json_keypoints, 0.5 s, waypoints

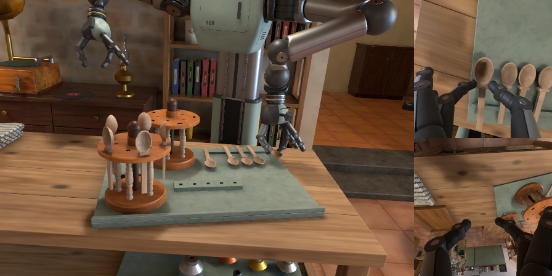R 520 -296 282, 38 20 -90, -41 91 2, 44, tips 0 -32 144, 23 103 129, 0 30 147, -23 103 129. L 385 301 57, 15 12 -98, 59 -81 -1, 18, tips 0 18 145, 23 -91 138, 0 -18 147, -23 -91 138. Base. Camera 1376 484 451, -86 -36 -35, -41 91 6
{"right": {"points": [474.5, -320.3, 389.9, 533.7, -325.6, 280.8, 507.2, -267.3, 282.4], "thumb": [0.0, -31.5, 144.4], "index": [23.0, 102.7, 129.1], "middle": [0.0, 30.2, 146.6], "ring": [-23.0, 102.8, 128.9]}, "left": {"points": [367.2, 286.3, 174.5, 396.0, 285.2, 56.5, 373.5, 316.2, 56.9], "thumb": [0.0, 18.4, 144.8], "index": [23.0, -91.3, 138.1], "middle": [0.0, -17.6, 146.8], "ring": [-23.0, -91.4, 138.4]}, "base": [0.0, 0.0, 0.000]}

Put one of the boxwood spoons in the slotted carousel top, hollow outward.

{"right": {"points": [474.5, -320.3, 389.9, 533.7, -325.7, 280.8, 507.3, -267.1, 282.5], "thumb": [0.0, -31.5, 143.9], "index": [23.0, 102.8, 129.3], "middle": [0.0, 29.6, 146.2], "ring": [-23.0, 102.7, 129.4]}, "left": {"points": [373.4, 275.2, 190.5, 396.6, 283.3, 72.5, 381.1, 299.9, 72.8], "thumb": [0.0, 15.1, 143.6], "index": [23.0, -90.3, 138.6], "middle": [0.0, -11.9, 145.2], "ring": [-23.0, -90.9, 138.2]}, "base": [0.2, 0.1, 0.000]}
